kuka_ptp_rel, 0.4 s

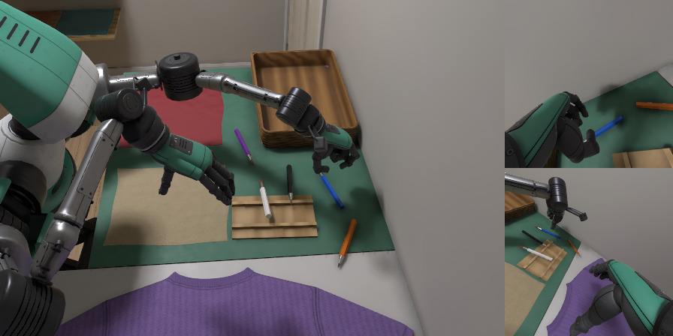R joints 144 56 -78 120 -88 98 -116, 473 -153 234, 0 0 -100, 100 0 0, 96, tips 15 -12 123, 21 106 124, 4 106 125, -13 107 122, -28 104 102. L joints 116 12 -82 54 57 -82 61, 760 75 73, -1 -1 -100, -94 -33 1, 14, tips 17 -27 106, 17 -68 107, 6 -43 74, -10 -40 66, -21 -39 60. Torso joints 90. Base. Camera 589 -859 937, -1 74 -68, 100 2 0

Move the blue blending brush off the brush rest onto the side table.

L: PTP_REL {A1 -3.72, A2 -0.21, A3 -1.47, A4 0.00, A5 -2.09, A6 3.16, A7 2.38}
L: GRIP(13.4)
